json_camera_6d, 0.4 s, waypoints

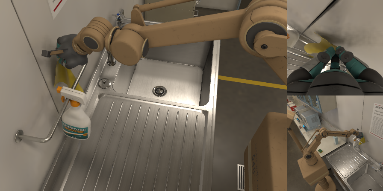R -264 -126 914, -63 19 75, 8 -95 30, 1, tips 0 -10 119, 10 6 120, -9 5 120. Camera 1959, 0 -63 -78
{"arm": {"position": [-0.264, -0.126, 0.914], "rotation": [-0.768, -0.254, -0.588, 0.081, -0.949, 0.304], "gripper": 0.001, "thumb": [0.000, -0.010, 0.119], "index": [0.010, 0.006, 0.120], "middle": [-0.009, 0.005, 0.120]}}

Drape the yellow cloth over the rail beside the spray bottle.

{"arm": {"position": [-0.224, -0.110, 0.921], "rotation": [-0.764, -0.221, -0.607, 0.033, -0.952, 0.305], "gripper": 0.009, "thumb": [0.000, 0.012, 0.101], "index": [-0.014, -0.008, 0.095], "middle": [0.014, -0.008, 0.096]}}
